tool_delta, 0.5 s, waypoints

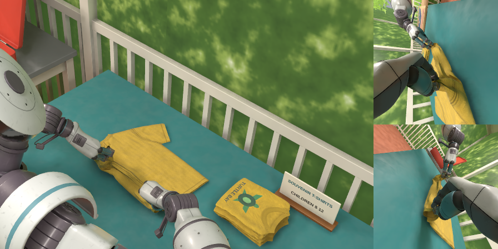R -22 1351 1134, 9 88 47, -74 -26 62, 0, tips 19 55 151, 30 65 154, 6 70 154. L -216 1314 1324, 45 72 53, -76 0 64, 0, tips 22 -51 151, 29 -71 154, 6 -69 153. Base. Camera 1414, 4 66 75, 100 -6 0

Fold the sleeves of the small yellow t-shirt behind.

R496499507497510501500t505518492i499486494m500493497 L500501518499514501500t502480492i501515494m500505498 B500500500
